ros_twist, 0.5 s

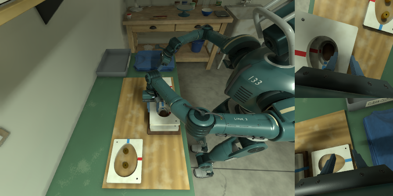R 482 -340 134, 49 1 -87, 1 -100 -1, 52. L 518 11 110, 1 23 -97, 100 2 1, 37. Base. Camera 516 463 749, 4 -64 -76, -100 -2 -4

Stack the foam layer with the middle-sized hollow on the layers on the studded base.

right_twist: {linear: {x: 0.000, y: 0.000, z: 0.000}, angular: {x: 0.00, y: 0.00, z: 0.00}}
right_gripper: {position: 0.052}
left_twist: {linear: {x: 0.000, y: 0.000, z: -0.011}, angular: {x: 0.00, y: 0.00, z: 0.00}}
left_gripper: {position: 0.027}
cmd_vel: {linear: {x: 0.000, y: 0.000}, angular: {z: 0.000}}
